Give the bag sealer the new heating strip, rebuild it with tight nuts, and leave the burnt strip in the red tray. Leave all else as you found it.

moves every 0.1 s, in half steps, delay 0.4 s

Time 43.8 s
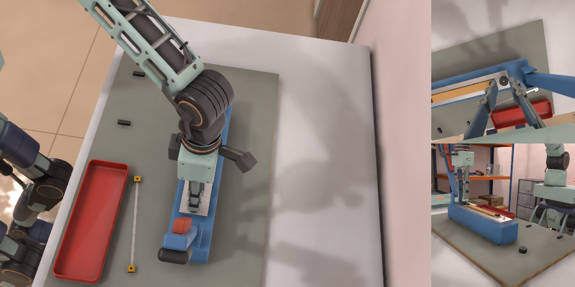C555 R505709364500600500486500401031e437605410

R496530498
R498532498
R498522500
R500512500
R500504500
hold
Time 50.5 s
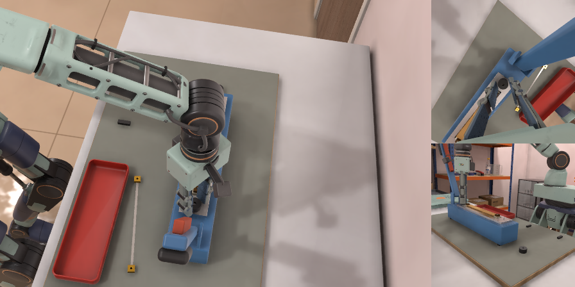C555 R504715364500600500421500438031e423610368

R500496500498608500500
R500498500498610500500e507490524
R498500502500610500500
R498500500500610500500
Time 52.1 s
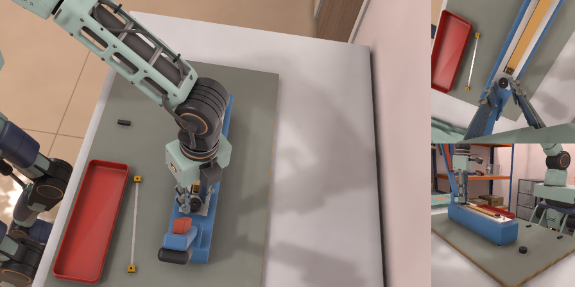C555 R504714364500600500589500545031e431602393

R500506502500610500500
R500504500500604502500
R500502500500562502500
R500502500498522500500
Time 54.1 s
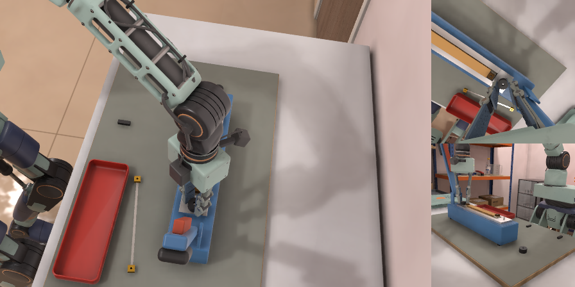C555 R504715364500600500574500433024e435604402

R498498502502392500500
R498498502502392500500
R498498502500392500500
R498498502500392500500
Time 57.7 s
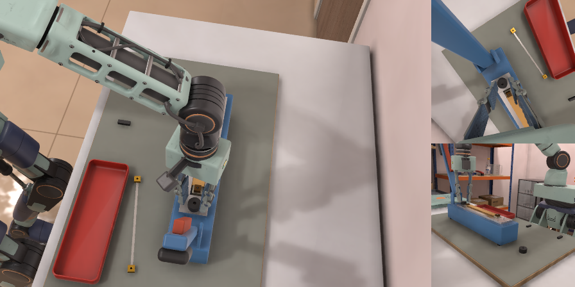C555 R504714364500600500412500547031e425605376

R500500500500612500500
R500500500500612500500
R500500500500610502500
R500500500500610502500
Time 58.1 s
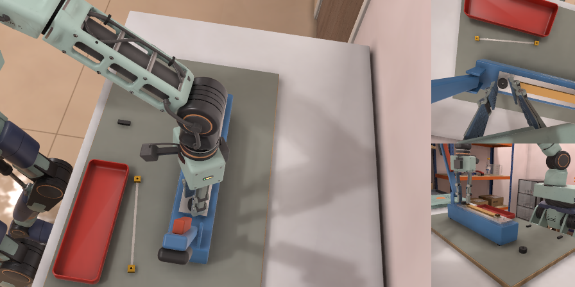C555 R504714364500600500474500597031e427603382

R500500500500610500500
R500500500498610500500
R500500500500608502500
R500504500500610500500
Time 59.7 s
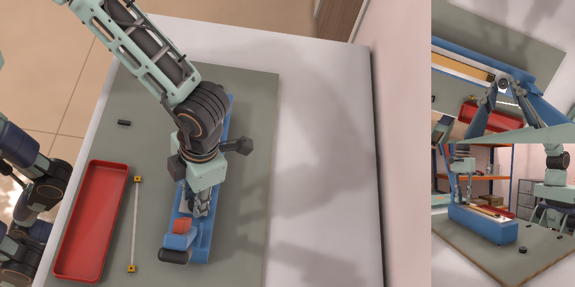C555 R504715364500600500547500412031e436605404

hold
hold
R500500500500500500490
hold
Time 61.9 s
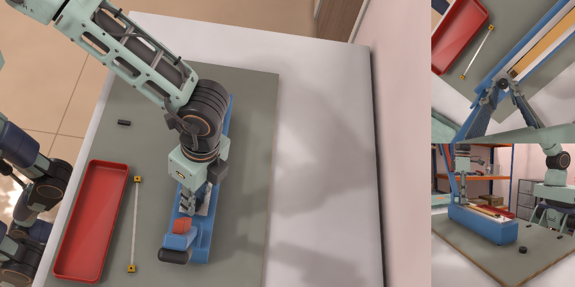C555 R505715364500600500554501584024e431603390

R498498500502390500500
R498498500502390500500
R498498500502394500500
R498498500500392502500
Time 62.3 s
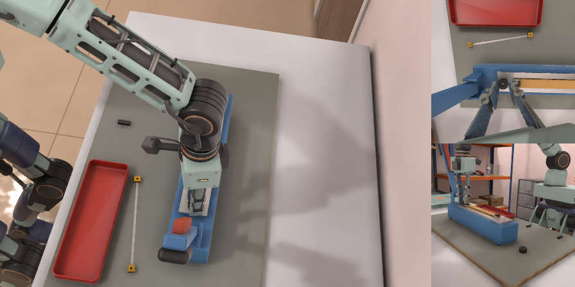C555 R505715364500600499476500597024e428604383

R498498500500392502500
R498498500502392502500
R498498500502394502500e490516465
R498498500500392500500
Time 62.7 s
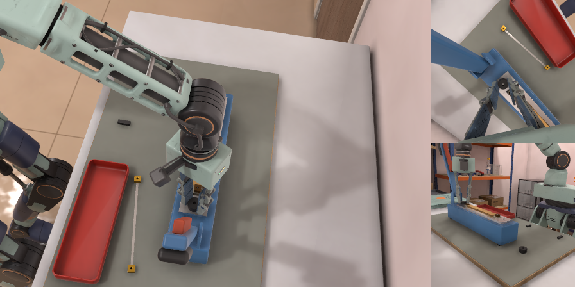C555 R504715364500600500413501549024e426605378

R498498500500398500500
R500498500500426502500
R500498500502458502510
R500498500500482500506
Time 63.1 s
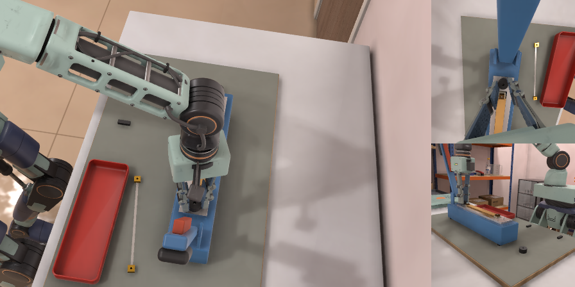C555 R504715364500600499405500469024e424608371

hold
hold
hold
hold
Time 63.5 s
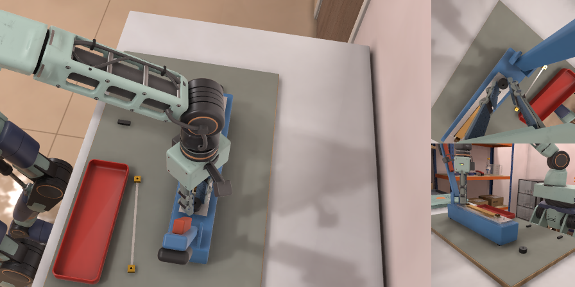C555 R504715364500600500429500429029e423610367

R500498500500546500500
R500498500500592500500
R500496502500610500500
R500496500500610500500
R500496500500612500500
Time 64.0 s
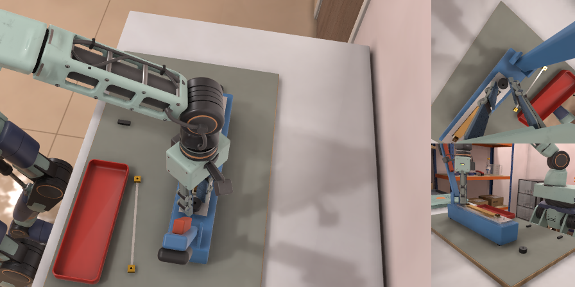C555 R504715364501600500430500429031e423610367

R500496500500610500500
R500498500500610500500
R500500500500610500500e507494522
R500500500500612500500
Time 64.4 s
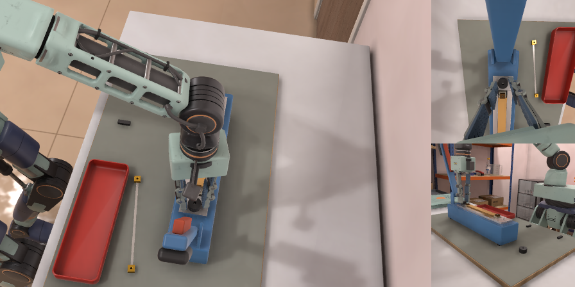C555 R504714364500600500400500496031e424607373

R500500500500612500500
R500500500500612500500
R500500500500610500500
R500500500500608500500
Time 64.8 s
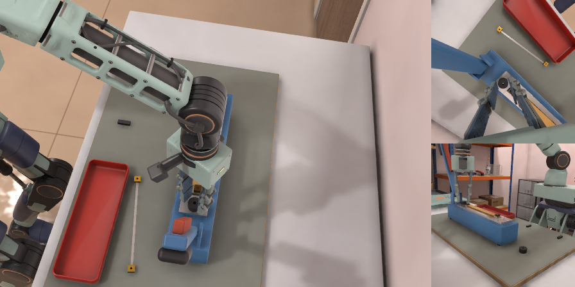C555 R504714364500600500430500571031e426605379

R500500500500612502500
R500500500500612502500
R500500500498610500500
R500500500498610500500
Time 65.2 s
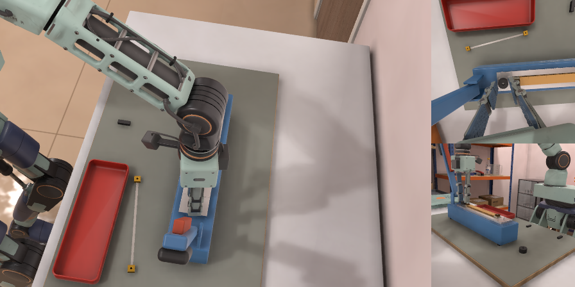C555 R504714364500600500506500600031e428603385

R500500500500612500500
R500502500500610500500
R500502500500612500500
R500504500500610500500
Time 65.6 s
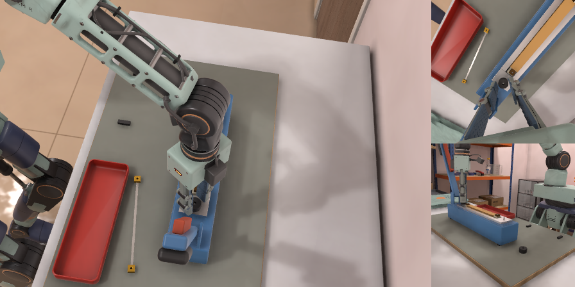C555 R504714364500600500578500563031e431603391

R500506500500608502500
R500506500500610502500e511506521
R500504500500604500500
R498502498500564500500
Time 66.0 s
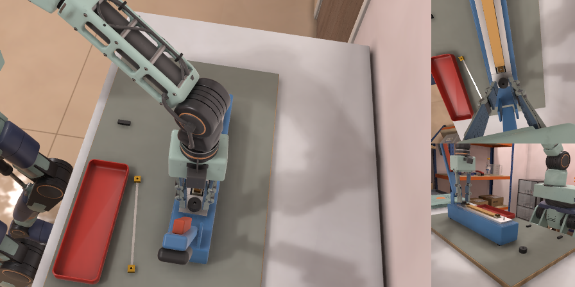C555 R504714364500600500599500483031e433603397

hold
hold
R500500500498500500486
hold
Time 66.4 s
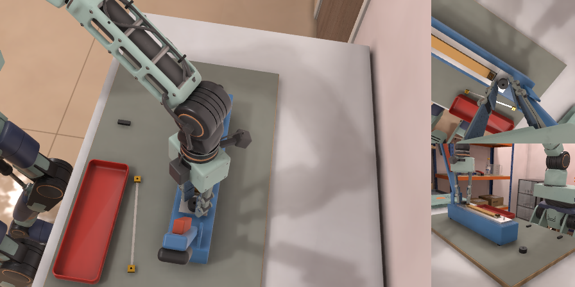C555 R504715364500600500556500417031e436604402

hold
hold
hold
hold
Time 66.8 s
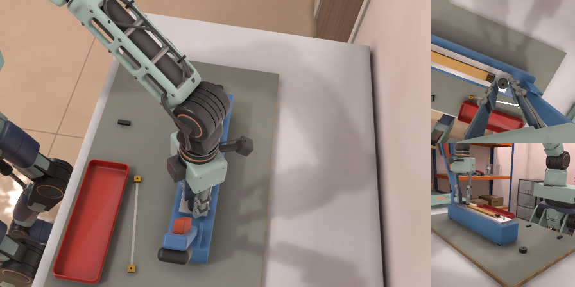C555 R504715364500600500548500412028e436604403

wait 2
R500500500500454500500
R500500500500408500500
R500498500502392500500
R500498500502394500500
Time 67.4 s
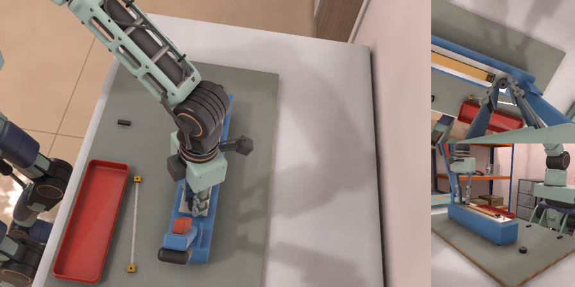C555 R504715364500600500548500412025e436604403

R500498500502390500500
R500498500502390500500
R500498502502392500500
R500498502500392500500
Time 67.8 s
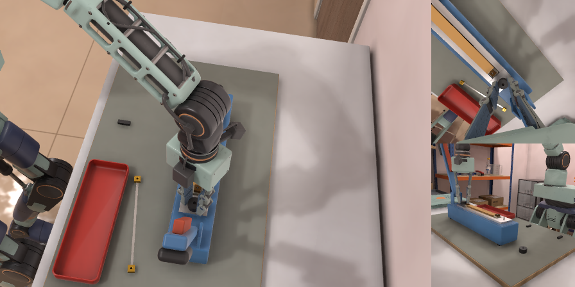C555 R504715364500600500586500448025e434604399

R498498502500394500500
R498498502502392500500
R498498502502392500500
R498498502502390500500
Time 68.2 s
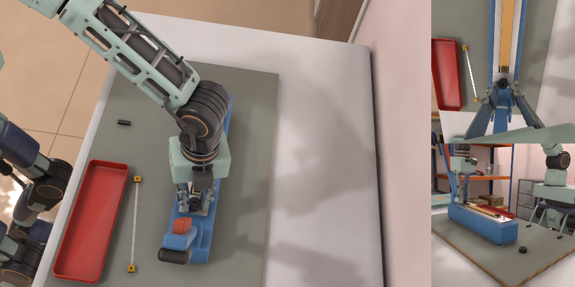C555 R505715364500600500596500529025e432603394

R498498502502390500500
R498498502502394500500e488506465
R498498502500392500500
R498498500500394502500
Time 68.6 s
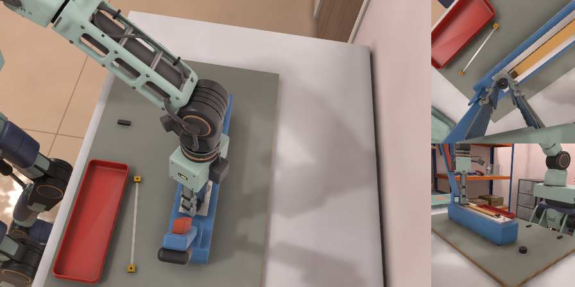C555 R505715364500600499546500589025e430603388

R498498500502392502500
R498498500502392500500
R498498500502392500500
R498498500500394502500
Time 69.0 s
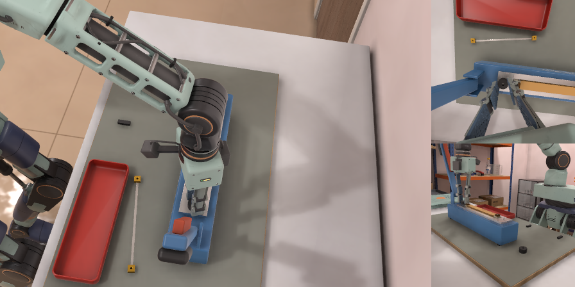C555 R505715364500600499465501594025e427604382

R498498500500392502500
R498498500500394502500
R498498500500392500500e490516465
R498498500500398502500
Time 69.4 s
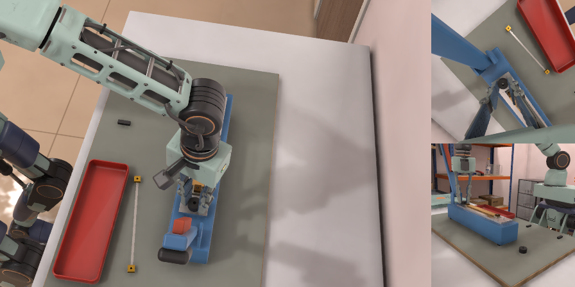C555 R505715364500600500408500539025e426606376

R500496500502428502500
R500498500500458500510
R500498500500482500506
hold
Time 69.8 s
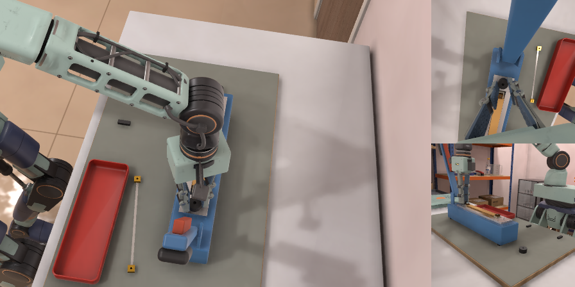C555 R504715364501600499409500459025e423608369

hold
R500498500500500500500
hold
hold
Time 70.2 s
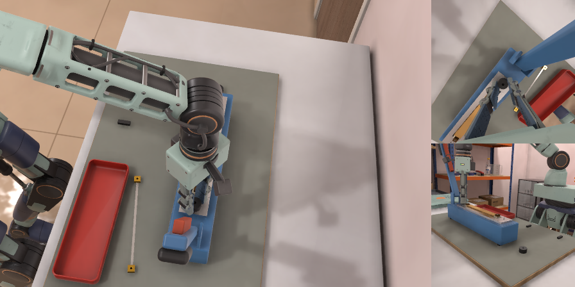C555 R504715364500600500430500429025e423610366

hold
hold
hold
R500498500500546500500
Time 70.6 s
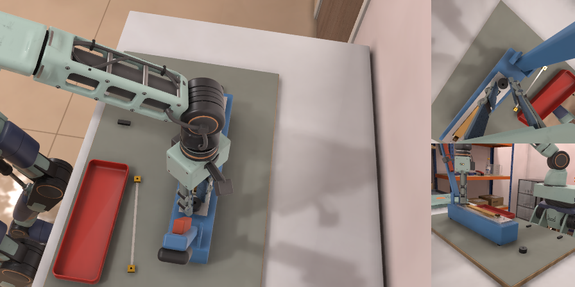C555 R504715364500600500430500429031e423610366

R500496500500592500500
R500496500500608500500
R500496500500612500500
R500496500498610500500
R500498500498610500500
R498500500500610500500
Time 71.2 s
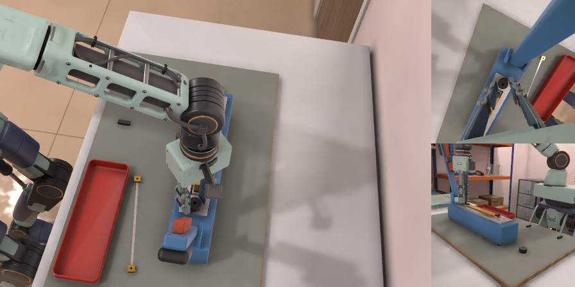C555 R504714364500600500410500456031e423609369

R500500498500610500500
R500500500500610500500
R500500502500608500500
R500500500500610500500e507496522
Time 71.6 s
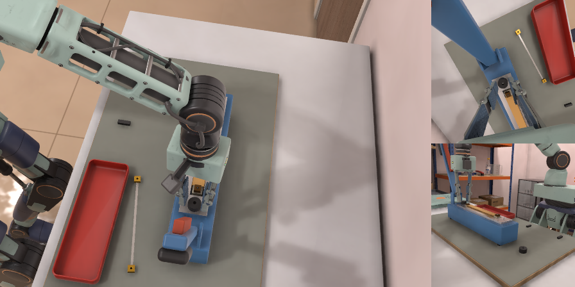C555 R504714364500600500407500537031e425605376

R500500500500610500500
R500500500500610500500
R500500500500610500500
R500500500500612502500
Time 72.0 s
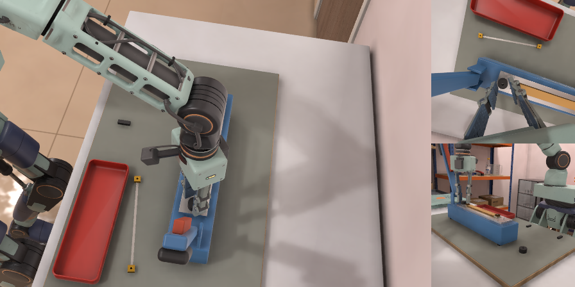C555 R504714364500600500465500594031e427603382

R500500500500610502500
R500500500500610500500
R500500500498608500500
R500500498500610500500
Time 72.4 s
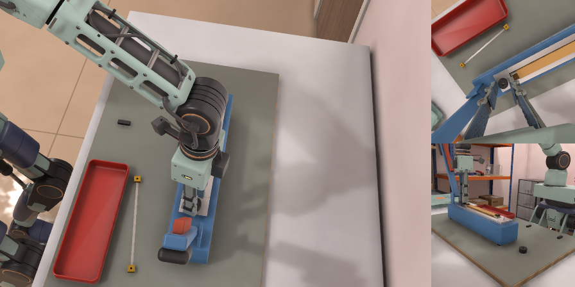C555 R504713364500600500546500589031e429603388

R500502500500612500500
R498504500500610502500
R500504500500608502500
R500506500500608500500
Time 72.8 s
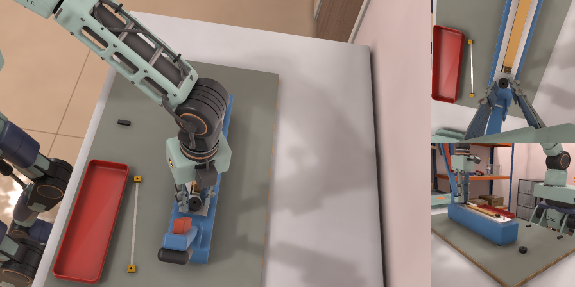C555 R504713364500600500597500526031e432603394

R500504500498602500500
R500502500498562500500
R502500500500522500500
R500500498
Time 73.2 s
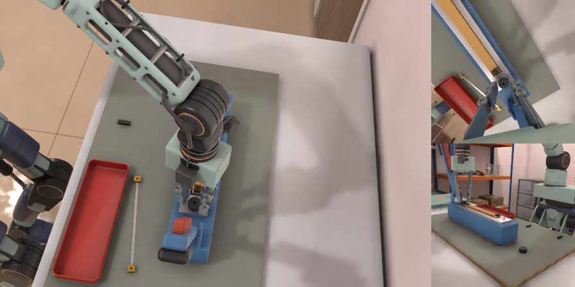C555 R504714364500600501583500445031e434604400

R500500498500500500486
hold
hold
hold
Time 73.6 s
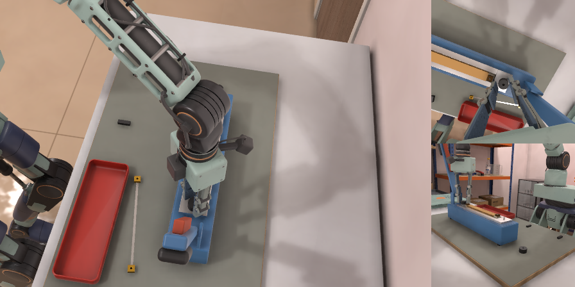C555 R504714364500600500548500412031e436604404

hold
R500500500500500500492
hold
hold
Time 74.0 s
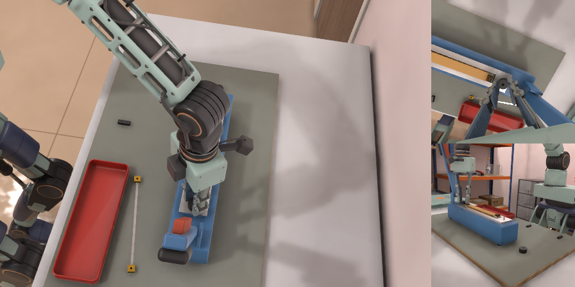C555 R504714364500600500547500412024e436605404

R500500500500454500500e493496482
R500500500500406500500
R500500500500390500500
R500500500500390500500
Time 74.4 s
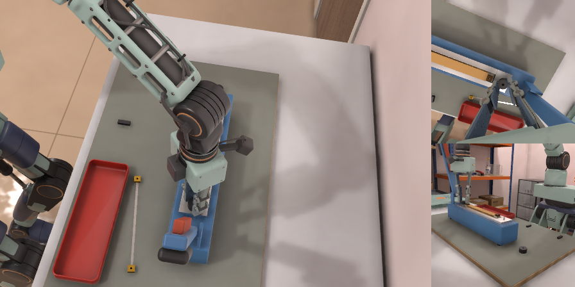C555 R504714364500600500548500412023e436605404

R500500500502388500500
R498500500502390500500
R498500500500390500500
R498500502500388500500
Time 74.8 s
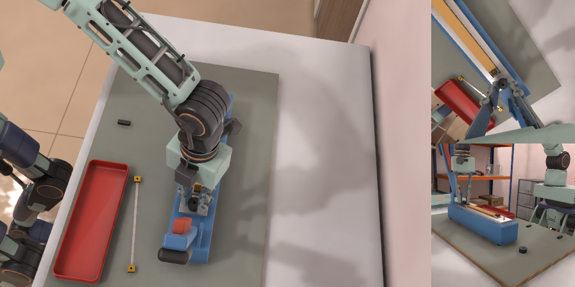C555 R504715364500600500591500459023e434604399

R498500502502388500500
R498500502502388500500
R498500502502390500500
R498500502502392500500
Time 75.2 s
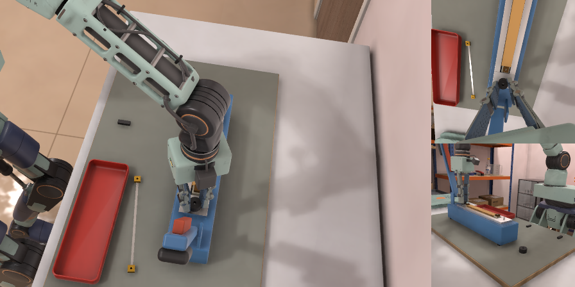C555 R505715364500600499592500539023e432603394

R498500502502392500500e488504465
R498500500500390500500
R498500500500390500500
R498500500500390502500
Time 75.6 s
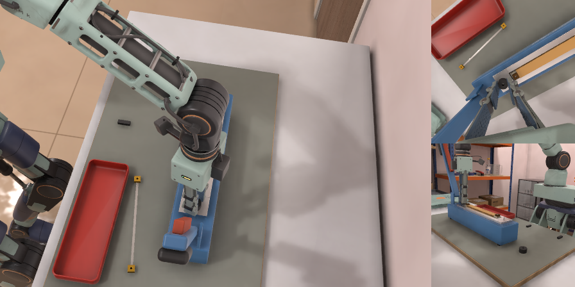C555 R505715364500600500532500595023e430603388

R498498500500388502500
R498498500500390502500
R498498500502390500500
R498498500502388500500
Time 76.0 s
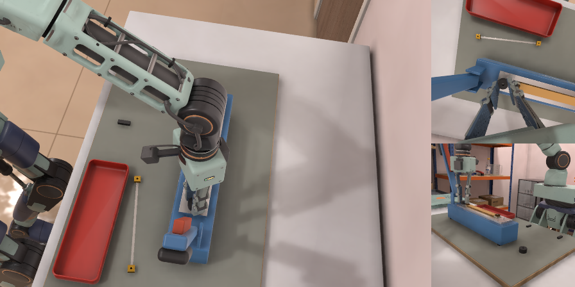C555 R505715364500600500452501588023e427604381

R498498500500392502500
R498498500500390502500e490518465
R498498500500392500500
R498498500502394500500
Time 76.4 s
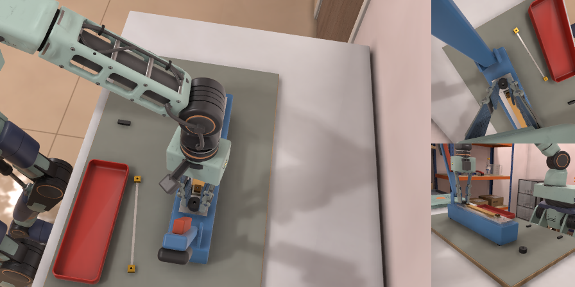C555 R504715364500600500403500524023e425606375

R500498500500424502500
R500498500500458502500
R500498500500482500500
R500498500
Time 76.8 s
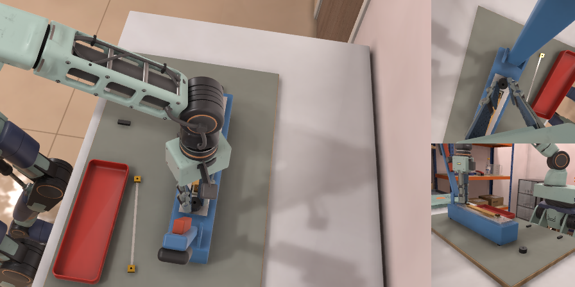C555 R504714364501600500417500445023e423609368

hold
hold
hold
R500486500
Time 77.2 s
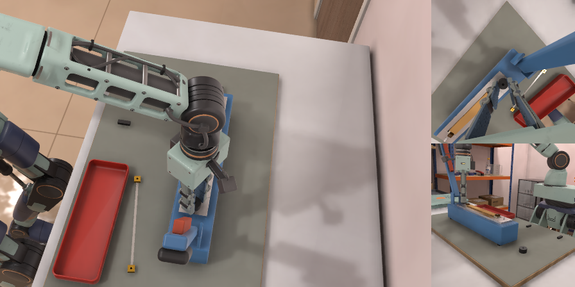C555 R504714364500600500436500423023e422611366

R498474502
R489474513500504500500
R478484527500512500500
R466494542500532500500
R455504553500556500500
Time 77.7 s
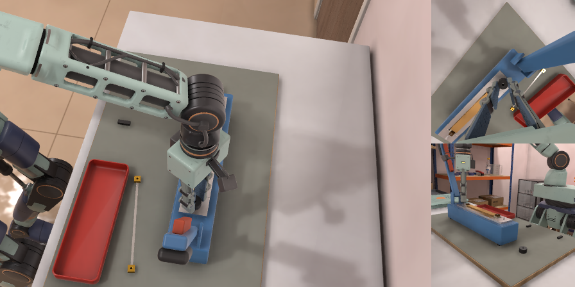C555 R504712364500600500436500423023e422610366

R451514559500578500500
R448520563500594500500
R448522563500600500500
R450524561502602500500
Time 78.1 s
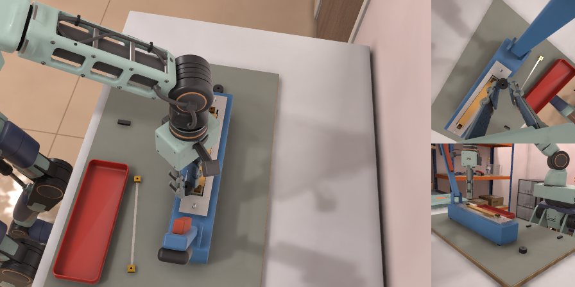C555 R499709371501600500423500436023e418604369

R450528561502604500500
R451530559502604502500
R453532559500602502500
R451534559500604500500
